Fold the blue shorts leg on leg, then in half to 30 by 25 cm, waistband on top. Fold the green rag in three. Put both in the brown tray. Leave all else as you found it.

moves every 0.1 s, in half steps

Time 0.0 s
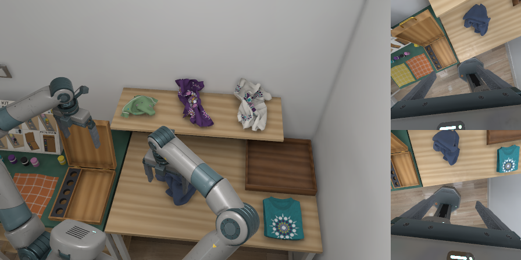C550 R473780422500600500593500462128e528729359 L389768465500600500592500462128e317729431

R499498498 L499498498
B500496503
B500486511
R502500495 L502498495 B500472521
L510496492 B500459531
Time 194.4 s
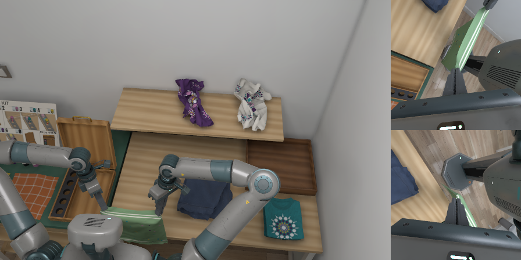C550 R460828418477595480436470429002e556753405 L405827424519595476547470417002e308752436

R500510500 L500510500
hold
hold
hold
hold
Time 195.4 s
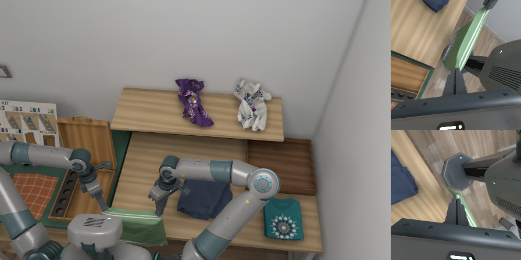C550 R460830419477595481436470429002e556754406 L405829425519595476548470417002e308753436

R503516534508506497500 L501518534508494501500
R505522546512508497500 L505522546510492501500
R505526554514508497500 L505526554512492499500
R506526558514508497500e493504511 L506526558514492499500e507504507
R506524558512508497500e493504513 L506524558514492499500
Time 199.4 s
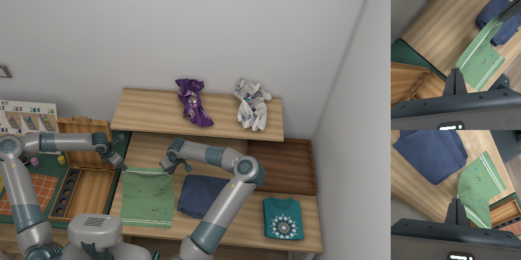C550 R468857487481596519418496442002e547768426 L412856493523596515568496426002e321766453

hold
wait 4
R500506502500496500500 L500506502502504500500
R501516506502490498500 L501514506502510502500
R501528514504482496500e492518517 L501528512504518504500
R502536520506476495500e490522519 L502536516506524503500
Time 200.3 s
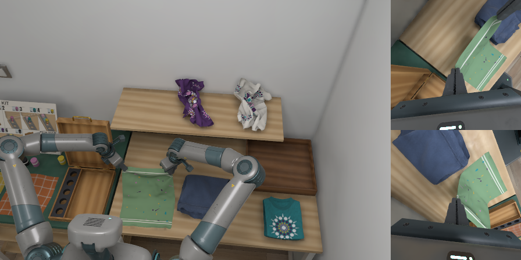C550 R468859488481596519421497438002e547769428 L412859494523596515564497423002e321768454

R502540522507470493500 L502542518507530505500
R502542522507468493500 L502544518509532505500
R502544520507466493500 L502542518509534505500
R502542520507464493500 L502542516509536505500
R502542518508462495500 L502540516508538503500e508534517
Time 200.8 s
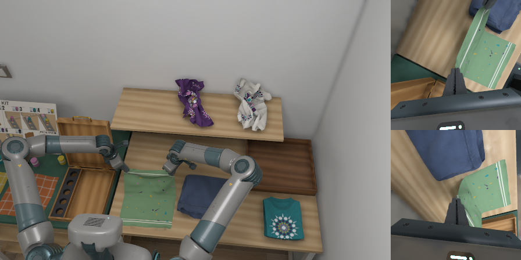C550 R468868493481596519438503422002e545775432 L412868498523596515544503410002e322775457

R502540518508462495500 L501540514508538503500
R502538516508462495500 L501538514508538503500
R502536516506460495500 L501538512508540503500
R501534514506460495500 L501534510506540503500
R501532512506460495500 L501532508506540501500
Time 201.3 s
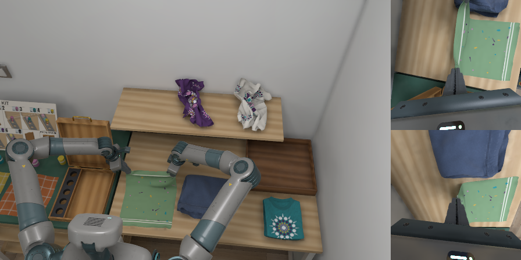C550 R469877497479596517463509407002e545783435 L413876501524596513516509402002e323782460

R501526506508460497500 L500526504506540501500
R500522502508460497500 L500522500508540501500
R499516494506460497500 L499516494508540501500e498520504
R499512490506460497500 L499512490506540501500
R498510484506460497500e502514502 L498510484506540501500
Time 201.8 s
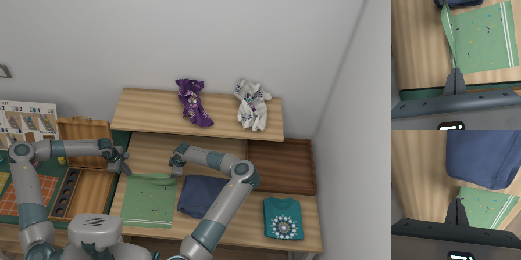C550 R469882498476596515492513401002e547789436 L413881501527596510487514402002e322787461

R498510478506460497500 L498508480506538501500
R497510474504460498500 L497510474506540501500
R497508472504460500500 L495510472504540502500
R497510472504460500500 L497510470504540500500
R497512470506460499500 L497510470506540497500
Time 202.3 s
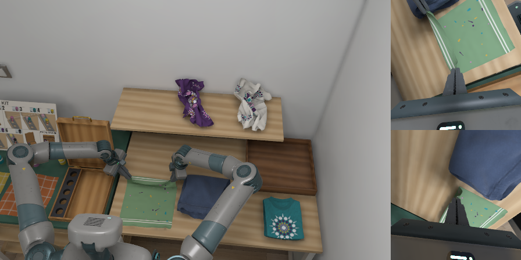C550 R468884493473596511521517404002e549791435 L412884497528596505459517410002e320791461

R497514468508462501500 L497514468508538495500e483520496
R496516464511462505500 L497518466507538493500e479520494
R496520462511462507500 L496520462509538493500
R496522460511462507500 L496522460509538491500
R496526460511462507500 L496526460509538491500
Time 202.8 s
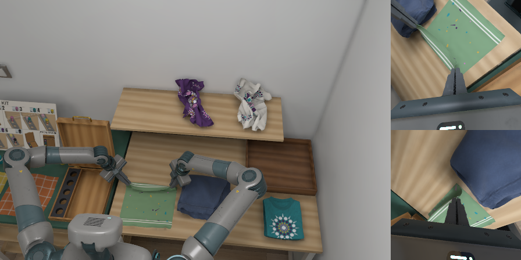C550 R467888486468594509547524415002e554796431 L412888490533594502436524427002e315795459

R496526460511462507500 L494528462509538491500
R494528464511462509500 L496528462509538489500
R497530466511462509500 L497530466511538489500
R497532468513462511500e522536482 L497532468511538487500
R497534470513464511500 L497534470511536487500e479540490
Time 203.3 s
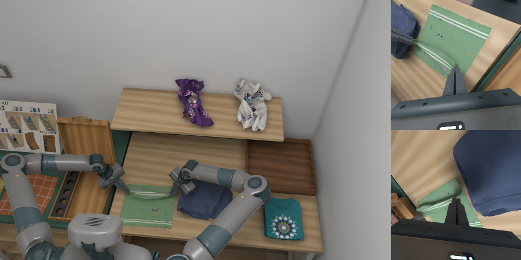C550 R467895479460591507566534434002e559804427 L411894483541591499421534449002e308803457

R497534474513468511500 L497532474511532487500
R496530478511472509500 L498528478509528489500
R498524484509478507500 L498524484507522491500
R499516488507484505500 L499516488505516493500
R499508492 L499508492
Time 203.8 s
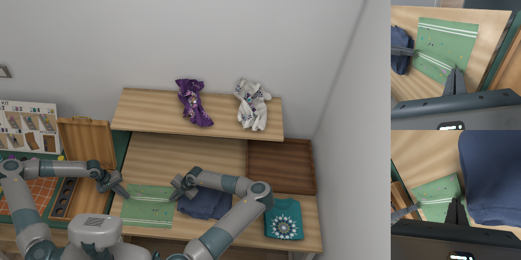C550 R466901475453588505575543451002e562810425 L411900479547588496416543468002e304809455

hold
hold
hold
R500498498500500500516 L500500498500500500516
hold
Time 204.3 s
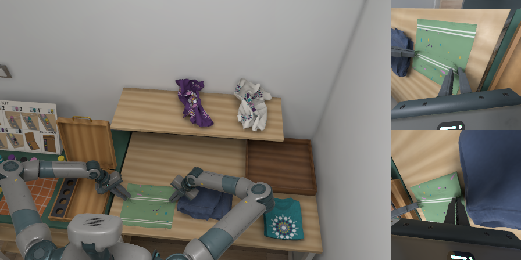C550 R466901474452588505576544452017e563811424 L410901478548588495416544469018e304810454

hold
hold
R502498498500500500504 L498498498500500500504
R508498495 L492496497
R515496492 L483496496
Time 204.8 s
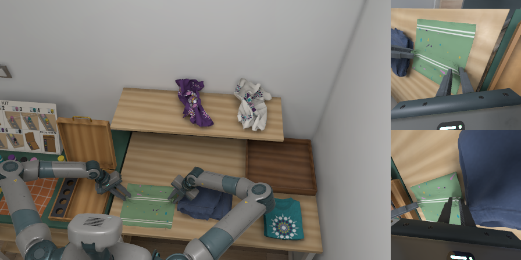C550 R467901474452588505576544452022e563811424 L410901478548588495416544469022e304810454

R523492490 L476492496
R527484487 L469488495
R529474485 L467478495
R527466485 L467472495
R519472488 L478476496
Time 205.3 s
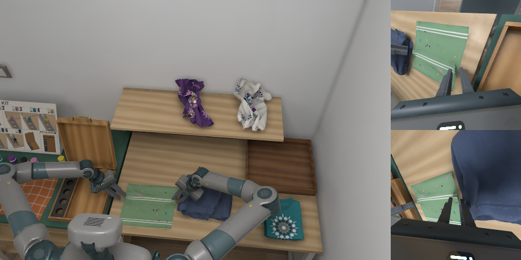C550 R473897472452588505576544452022e567809419 L403897478548588495416544469022e298809450

L488486497
R502494496
hold
hold
hold
R499490488500500496503 L499490490498500504503
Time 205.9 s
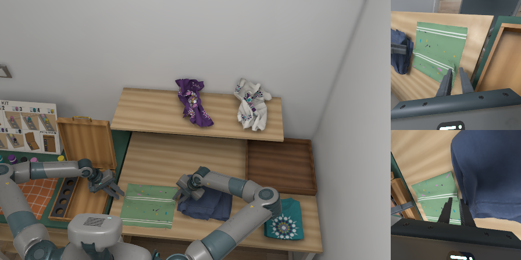C550 R473896471452588505576544452022e568809417 L403897478548588495416544469022e297808449

R496480478495500490508 L498482480497500508508e513476509
R492470461492500485500 L498470464494502517500
R489464447488498479504 L499466450492502523504
R487472433485498475500e469452531 L500472438491502527500
R485484427483498476500e463456536 L501482430491502527500
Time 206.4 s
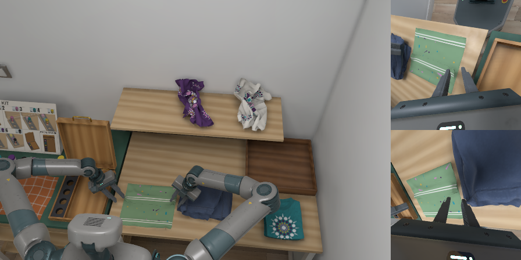C550 R472891463462593500580533450034e565802420 L402892470537592491411533468034e301801452

R482498425483498476500 L502496425491500527500
R480506426485498475504 L506504425491500527504e560472534
R481516428486500477500 L508514425490502525500e564476536
R481522432488500479500 L511518427492502523500
R484528439488500483500 L509524433494502519500
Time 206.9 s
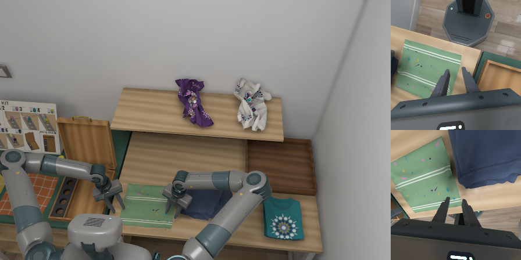C550 R468893448478597489584513448038e556796429 L404893455519597485406513467038e313795458

R485528449491498487500 L510524445494500517500
R488524463493498491500 L508522457495500513500
R491518473495500492500 L505516469497500508500
L502508482
hold
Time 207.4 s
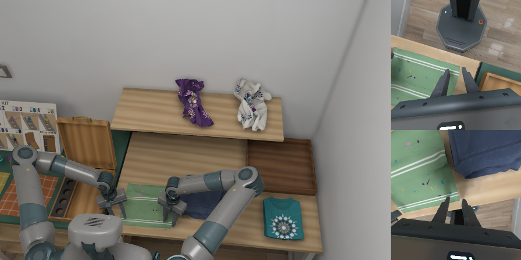C550 R465898441486598484585504448038e550797434 L405897446510598482406504467038e321795463

hold
hold
hold
R500504498 L500504498
R500512496 L500512498
R499522494 L498522498
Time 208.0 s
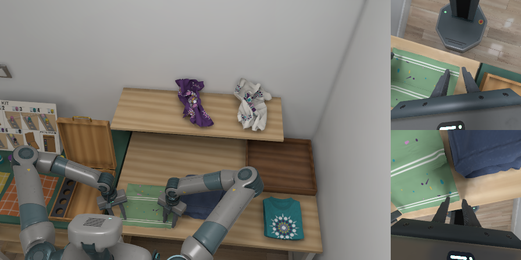C550 R465899440486598484585504448038e550798435 L405899446510598482406504467038e322796463

R499528494e491516509 L498528496
R500528496 L498528496
R500524498 L500526498
R500520498 L500520498
R500514498 L500514498
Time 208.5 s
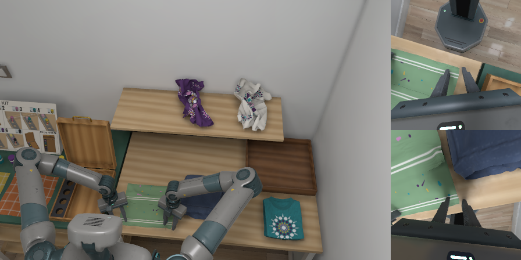C550 R465904440486598484585504448038e549801436 L405904446510598482406504468038e322800464

hold
L500502500
hold
hold
R500504500500500500496 L502500500500500500496
R498504500500498500490 L502500500500500500489
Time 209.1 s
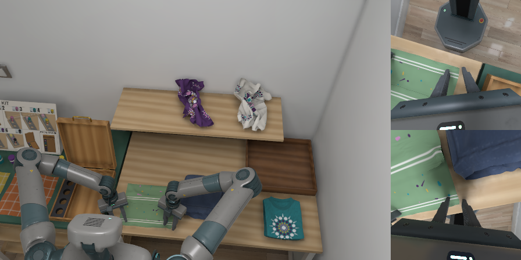C550 R465905440487598484585503448035e549801436 L405905446510598482406503467036e323801464

R496504502 L504500502
R496504500500500500491 L504500500500500500492
R496504500 L506500499
R496504500500500500495 L504500500500500500494
R496504500500500500500 L504500500
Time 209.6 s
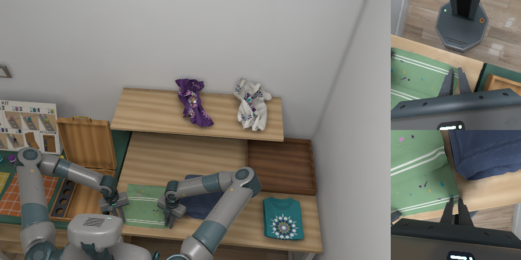C550 R464905441486598484586504448015e549801437 L406905446510598482406504467014e323801464

R496504500500500500494 L504500500500500500494
R496504500 L504500500
R498504500500500498497 L504500500500500500497
R496504500 L504500500
L504502500500500500504
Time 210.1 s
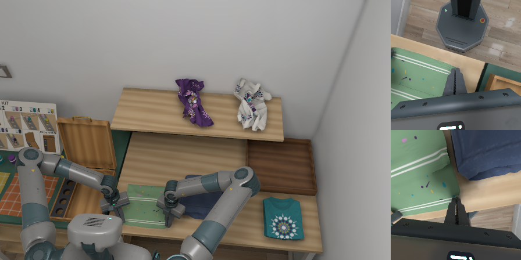C550 R464905441486598485586504449003e548801437 L407904447511598482406504467002e324801465

hold
R498504498
L500500500500500500495
hold
R498504498 L500502500
